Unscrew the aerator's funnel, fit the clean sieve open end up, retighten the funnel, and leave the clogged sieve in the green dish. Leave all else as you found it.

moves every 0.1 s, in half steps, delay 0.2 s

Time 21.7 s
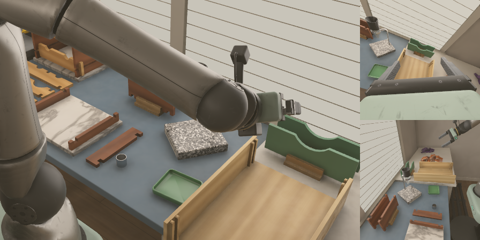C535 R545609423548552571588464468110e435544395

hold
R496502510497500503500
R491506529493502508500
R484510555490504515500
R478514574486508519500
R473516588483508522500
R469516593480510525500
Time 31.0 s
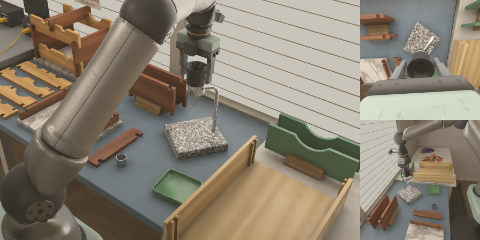C535 R516644515500600500578500437072e488567431

R500500500500606500500
R499500502500608500500
R500500500500608500500
R500500500500608500500
R500500500500608500500
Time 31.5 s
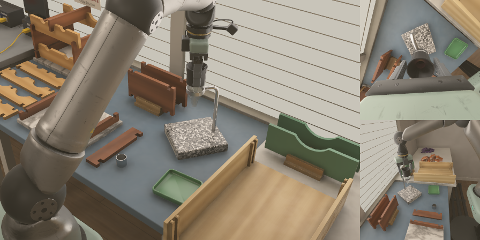C535 R516644515500600500491500400072e482564434

R500500500500608500500
R501500498500608500500
R500500500499608502500
R500500500499608502500
R500500500500608500500
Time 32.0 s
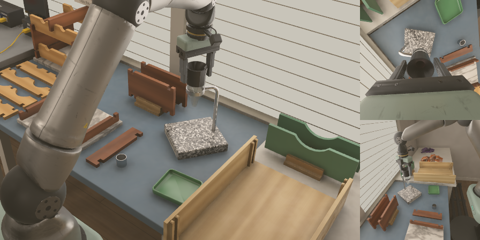C535 R516644515500600500409500458072e476562437

R500500500500608500500
R500500500500608500500
R500500500500608500500
R498498499500608500500
R500500500500608500500
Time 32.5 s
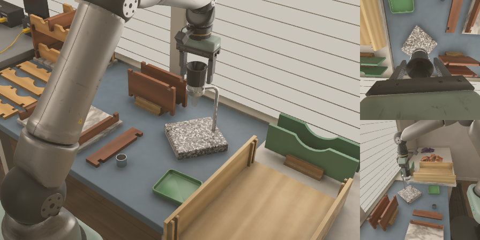C535 R516644515500600500424500565072e469562441

R500502500500608500500
R500500500500608500500
R500500500500608500500
R500500500500608500500
R500500500500608500500
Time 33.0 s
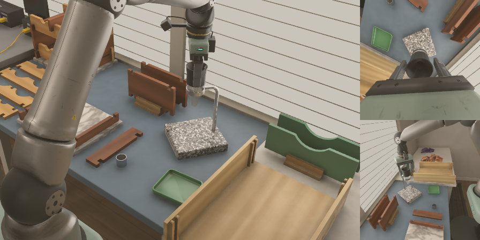C535 R516644515500600500519500598072e464562444

R500500500500608500500
R500500500500608500500
R500500500500608500500
R500500500500608500500
R500500500500608500500
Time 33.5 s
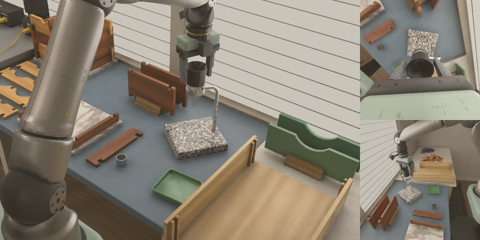C535 R516644515500600500590500543072e460562447

R500500500500606500500
R500500500500592500500
R500500500500572500500
R500500500500542500500
hold
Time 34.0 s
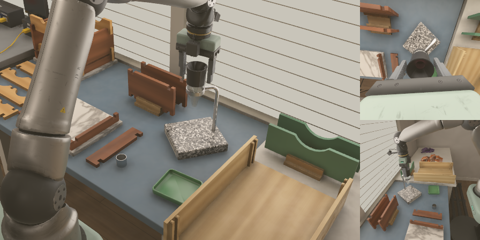C535 R516644515500600500584500446072e455564452

hold
hold
R500500500500500500460
R500500500500500500460
R499500502500500500460
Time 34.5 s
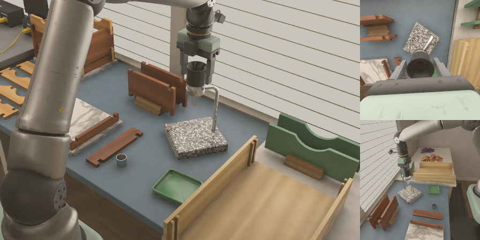C535 R516644515500600500580500441071e454564452

R499500502500500500490
R499500502500482500490
R499500502500454500490
R499500502500426500500
R499500502500404500500
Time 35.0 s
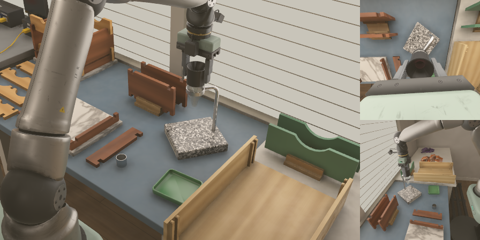C535 R516644515500600500586500449058e455564452

R499500502500394500500
R499500502500392500500
R499500502500390500500
R499500502500390500500
R499500502500392500500
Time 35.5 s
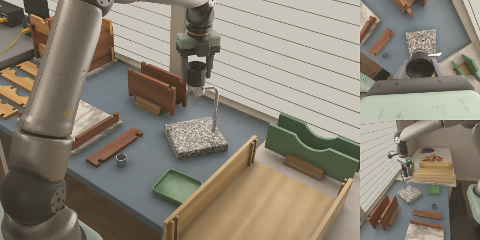C535 R516644515500600500587500549058e460562448

R499500502500392500500
R499500502500390500500
R500500503500390500500
R500500503500392500500
R500500503500392500500
